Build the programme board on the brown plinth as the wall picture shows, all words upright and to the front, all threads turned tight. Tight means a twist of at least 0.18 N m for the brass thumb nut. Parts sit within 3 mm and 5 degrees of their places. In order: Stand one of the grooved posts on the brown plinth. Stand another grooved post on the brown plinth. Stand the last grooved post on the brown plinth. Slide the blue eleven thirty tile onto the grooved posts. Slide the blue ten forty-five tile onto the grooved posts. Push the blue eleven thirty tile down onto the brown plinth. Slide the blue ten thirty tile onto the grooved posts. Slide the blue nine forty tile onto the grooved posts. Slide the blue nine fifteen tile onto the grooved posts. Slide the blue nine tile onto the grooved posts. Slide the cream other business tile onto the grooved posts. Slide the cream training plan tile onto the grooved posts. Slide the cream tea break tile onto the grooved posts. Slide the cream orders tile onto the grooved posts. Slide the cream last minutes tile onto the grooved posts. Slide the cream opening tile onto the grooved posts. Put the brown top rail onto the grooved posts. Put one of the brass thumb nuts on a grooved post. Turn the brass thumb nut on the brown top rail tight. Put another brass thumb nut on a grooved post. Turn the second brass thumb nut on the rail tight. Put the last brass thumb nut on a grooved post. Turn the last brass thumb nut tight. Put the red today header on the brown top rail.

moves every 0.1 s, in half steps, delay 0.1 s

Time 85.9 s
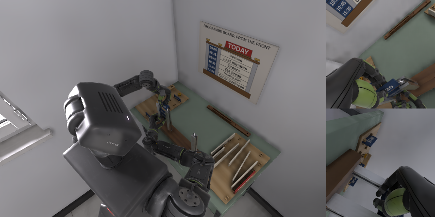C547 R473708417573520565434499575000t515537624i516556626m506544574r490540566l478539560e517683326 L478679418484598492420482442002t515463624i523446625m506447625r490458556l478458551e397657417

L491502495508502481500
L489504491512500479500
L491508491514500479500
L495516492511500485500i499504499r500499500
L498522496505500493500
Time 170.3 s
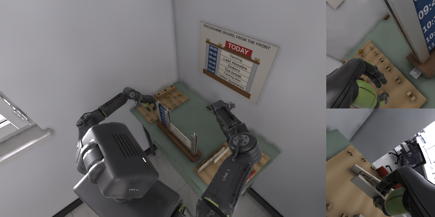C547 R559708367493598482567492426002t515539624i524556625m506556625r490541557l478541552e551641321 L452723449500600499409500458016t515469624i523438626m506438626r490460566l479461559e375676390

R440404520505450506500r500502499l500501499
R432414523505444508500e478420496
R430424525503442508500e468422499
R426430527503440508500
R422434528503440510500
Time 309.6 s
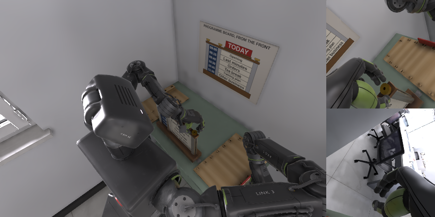C547 R567703306469592477544492410013t515533624i524561625m506560625r490540566l479539560e575620277 L513675365500600498418498442023t515472624i524435625m506434625r490460566l478461559e461625421

L498508496500396502500t500499500i499500500m500499500e585434429
L498508498502422502500t500495499i499502500m500501500r500500499l500500499e556420440
L496504500502492500500t501493498m500503499r500500497l501500497e504446483
L494500503500560500500t501492498i500504499m500505499e455476531
L494500505500598502500t501492498i500505499m500506499r500500497l501499497
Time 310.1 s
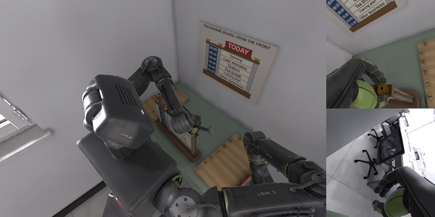C547 R568703306469592477544492410013t515533624i524561625m506560625r490540566l479539560e575620277 L513677364500600498447498415020t515469624i523435625m506434625r490460564l479461558e468611414

L494500505500612500500r500500497e400504566
L496500502500614500500t499490498i499505499l500500498
L496500500500608500500t498488497i499506498m500505498r500500497l500500498
L498500502500594500500l500499498
L498500502500582500500r500499497l500499498e444502520
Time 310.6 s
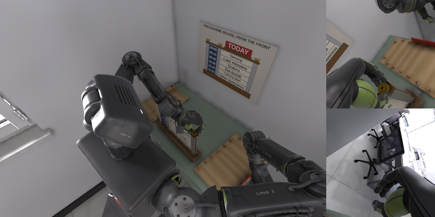C547 R567703306469592477544492410013t515533624i524561625m506560625r490540566l479539560e575620277 L513677365499600499400499506018t517469624i524436625m506436625r490460560l479460554e443614428

L498500502498578500500l500499498
L498500502498574500500r500499498l500499498
L498500502498570498500
L500498502498570500500e507544505
L500498502500574500500r499499499e520578504
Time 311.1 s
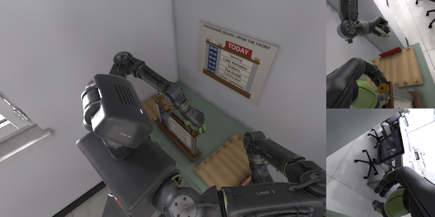C547 R567703306469592477544492410013t515533624i524561625m506560625r490540566l479539560e575620277 L513677366499600499426500567018t516469624i524436625m506435625r490459557l478459551e438617430

L500500500500584500500e538602498
L498500500500592500500
L498498500500592500500t498489496r500498499
L500498500500586500500t498491498i499504499m500504499r500499499
L500498498500560500500t500497499i500501499m500502499r500501500
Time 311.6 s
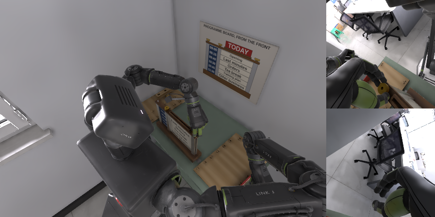C547 R567703306469592477544492410013t515533624i524561625m506560625r490540566l479539560e575621277 L513677366499600500490500599018t516469624i524436625m506435625r490457556l478459551e452634426

L498498498500532500500t501501500i500499500m500499500
Lt500503500i500497500m500497500
L498498500500504500500i500497500m500496500
hold
Lt500502500m500499500r500500503l500501502
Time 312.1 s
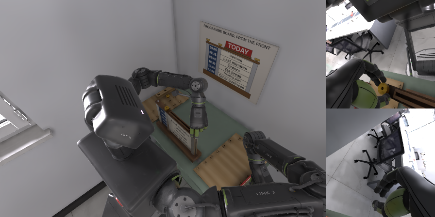C547 R567703306469592477544492410013t515533624i524561625m506560625r490540566l479539560e575621277 L514677366499600499512501599025t516472624i524433625m506431625r490459556l478459551e456634424

L496498500502492500500t499502500i500499500r500501504l501502505
L496494500502458500500t499502500r500499505l500501504
L496490500500424500500r500501505e438480528
L494490501500408498500r500501504l500500502
L494492501500406498500t500501500r500501503e434454523
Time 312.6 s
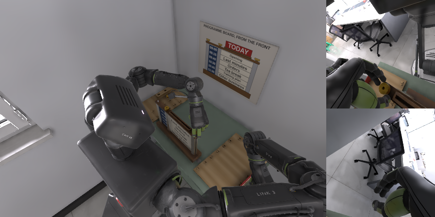C547 R567703306469592477544492410013t515533624i524561625m506560625r490540566l479539560e575620277 L514676366498600500474500597028t515474624i524432625m506431625r490459563l478460556e445630429

L496494498500410498500r500500502
L498494498500418498500r500500502l501500502
L498496496498422500500
L498500498498422500500e500502500
L498500498500418500500l500500501e518536500
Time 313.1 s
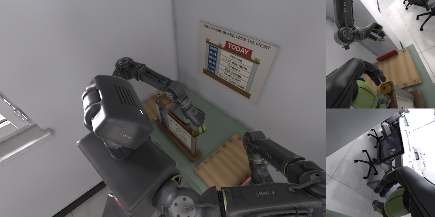C547 R567703306469592477544492410013t515533624i524561625m506560625r490540566l479539560e575620277 L513675365499600499410499544029t515475624i524432625m506431625r490460566l479460559e438622430

L498498498500412498500
L500496498500404498500
L500496498500398500500
L500500498500392500500t500496500i500503500m500504500
L500502498502388500500
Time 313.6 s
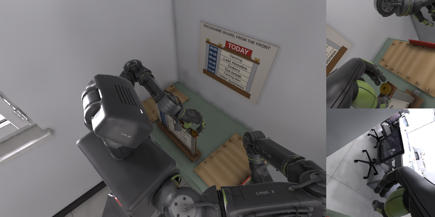C547 R567703306469592477544492410013t515533624i524561625m506560625r490540566l479539560e575620277 L513675365499600497410498457027t515474624i524432625m506432625r490460566l478461559e456624424

L500504498502392502500t500496500i500503500m500504500e602468432
L498508496502398502500i499500500m500501500e583422425
L496508498502434500500t501490497i499504499m500504498r500500498l501500499e546408441
L496502500502506500500t502479493i498509497m499510496r500500497l501500497e493438491
L496500502500568502500t503476491i498511497m499512495
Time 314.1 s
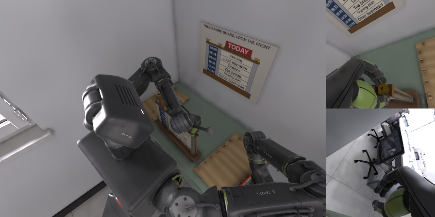C547 R568703306469592477544492410013t515533624i524561625m506560625r490540566l479539560e575620277 L513677365500600499451499413019t515469623i523436625m506435625r490460565l479460558e471609410

L494500505500602502500t502484495i499508498m500510497r500500497l500500498
L496498504500612500500t500483495m500509497r500500497l500500498
L496498502500612500500t499480493i499510497m500510496l500500498
L496500500500606500500t499476490i498512496m500511495r500500497l501499498
L498500502500592500500t498478492i498511497m500510496l501499498
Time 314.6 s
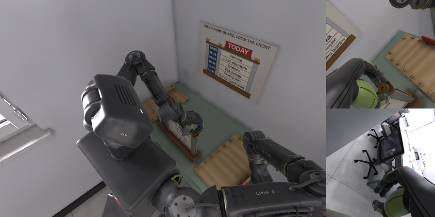C547 R567703307469592477544492410013t515533624i524561625m506560625r490540566l479539560e575620277 L513677365499600499401498483017t518468624i523436625m505437624r490460561l479460555e446612426

L498500502498580500500t498477492i499512497m500512496r500499497l500499498e445502517
L498500502498576500500t498478492l500500498
L498500502498572500500t498479493m500511496r500499498l500499498
L500500502498570500500t498482494i498509497m500509496r500499498
L500500500500570500500t497487496i498506498m500507497l500499499e509552507
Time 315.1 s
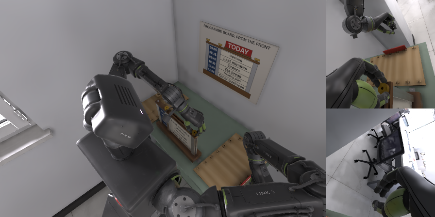C547 R567703306469592477544492410013t515533624i524561625m506560625r490540566l479539560e575620277 L513677365499600499416500554017t516469624i524437625m506436625r490459557l479459552e438614429

L500498500500576500500t497490497i499504499m501505498r499499499e523590506
L498500502500586502500t497491497m501504499r499498499e540606496
L498500502500592502500
L498498500500592500500m500505498
L498498498500580500500t498494499i499504499m500504499
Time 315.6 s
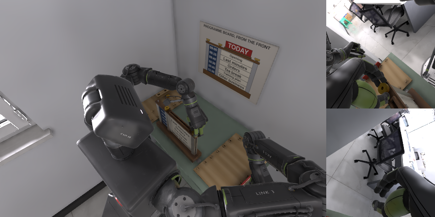C547 R567703306469592477544492410013t515533624i524561625m506560625r490540566l479539560e575620277 L514677366499600499484500599019t516469624i524435625m506436625r490457556l478458551e449633427

L498498500500554500500t499499500i500501500m500501500r500501500
L496498500500516500500t499501500i500499500m500498500
L494494501502464500500t499503500i500497500m500495500
L494490501502424500500
L494488501500408498500e436470524
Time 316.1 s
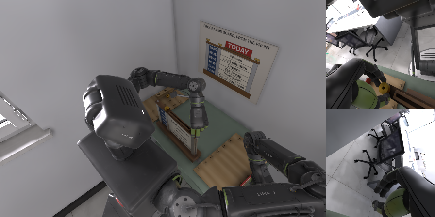C547 R567703306469592477544492410013t515533624i524561625m506560625r490540566l479539560e575620277 L513676366499600500478500598025t516472624i524432626m506433625r490458556l478458551e448633427

L496492500500406498500t500502500r500501502l500501503e440452520
L498494498500410498500t499502500m500499500r500501506
L498496496498416500500l501502506
L498496496498422500500
L498498498500420500500r500500502l500500503e506518501
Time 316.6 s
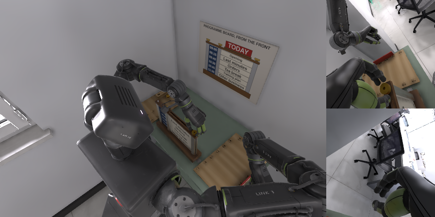C547 R567703306469592477544492410013t515533624i524561625m506560625r490540566l479539560e575621277 L513675366499600499419500558028t516474624i524432626m506431625r490459562l479460556e437622430

L498498498500414498500r500500502l500500502e528542495
L498498500500410498500r500500502
L498500500500404500500r500500502l501501502
L500496498500396500500t500497500i500504500m500503500r500500502
L500500496500390500500t500495500i500506500m500504500
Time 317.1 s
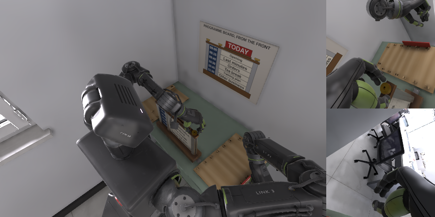C547 R567703307469592477544492410013t515533624i524561625m506560625r490540566l479539560e575620277 L513675365499600498402498479028t515475624i524432626m506431625r490459565l479461559e452627426

L500502498502388500500i500506500m500504500e609488439
L500506498502392502500t500496500i500504500m500505500e596452432
L498510498502402502500t500499500m500501500e577420426
L496508500502454500500t501492498i499504499m500502499r500500499l500500499e530408455
L494504503502522500500t502490497i499504498m500503498r500500498l500500498e482436500
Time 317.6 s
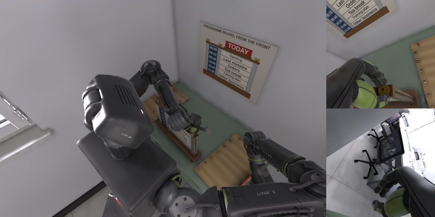C547 R568703306469592477544492410013t515533624i524561625m506560625r490540566l479539560e575620277 L514677365500600499458499409020t515471625i524437626m506435625r490459565l479461559e472612410

L494500503500574502500t502488497i499506498m500506498r500500497l500500497
L494500503498602502500t500488497i499507498m500506498r500500497e416498563
L494498503498612500500t497488497i499508498m500506499l500499498
L496498502500612500500t494487496i499509497r500499498e393512561
L498498500502604498500t493486496i499511497l500499498
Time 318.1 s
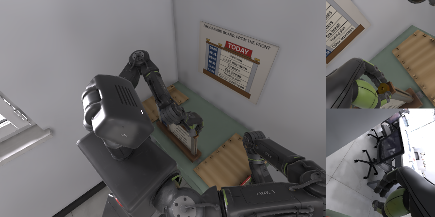C547 R567703307469592477544492410013t515533624i524561625m506560625r490540566l479539560e575620277 L513677365498600498407498464018t521470624i524436626m506438624r490460562l478460556e451610424

L498498498500590498500t493484495r500499498
L498498498498568500500t496492498i499506499m500501499r500500499e451504517
L498498500500542498500t500501500i499500500m500501500r500501501l500500501
L498498502500520498500t500503500i499497500m500499499
Lt499505500i500495500m500497500
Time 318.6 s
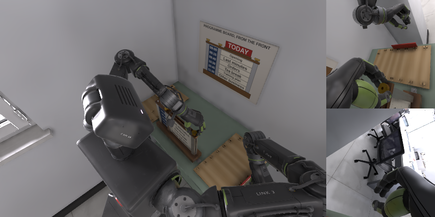C547 R567703306469592477544492410013t515533624i524561625m506560625r490540566l479539560e575620277 L513677365499600499403500525019t522470625i524436626m506437625r490459561l478460555e440611428

Lt499504500i500495500m500496500
hold
Lt499501500r500500501l500501501
Lt497501500i500500499m500499500r500500502l500500502
L498490500t495501500m501499500
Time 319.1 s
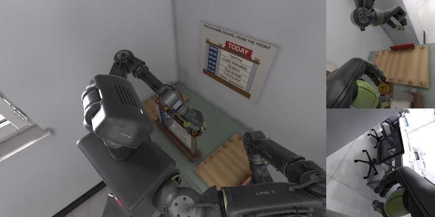C547 R567703306469592477544492410013t515533624i524561625m506560625r490540566l479539560e575620277 L513677365499600498403500526028t521474624i524430626m506433625r490460562l478460556e440611428

L498474500m501499500r500500502l501500502
L497466506t497500500r500500502
L498468516m500499500r500500502
L498480538r500500502l500500501
L495494569500498500500l500501501e449504511
